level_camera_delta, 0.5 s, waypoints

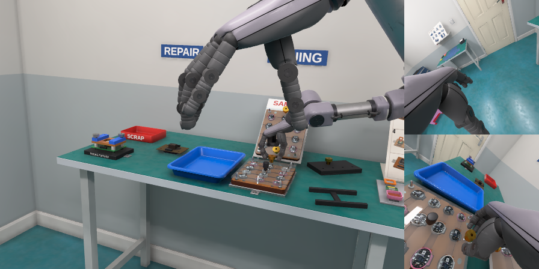R 257 364 1130, 1 100 0, -83 1 56, 33, tips 15 23 124, 23 71 125, 5 70 125, -11 40 66, -27 38 59. L 49 73 364, 0 100 0, 100 0 -7, 96, tips 15 12 123, 26 -105 124, 5 -106 125, -16 -106 122, -40 -102 103. Base. Camera 421, 1 25 97, 100 -4 0

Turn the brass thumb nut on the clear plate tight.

R502500502499392501499t500500500i500500500m500500500r500500500l500500500 L500500500500500500500 B500500500
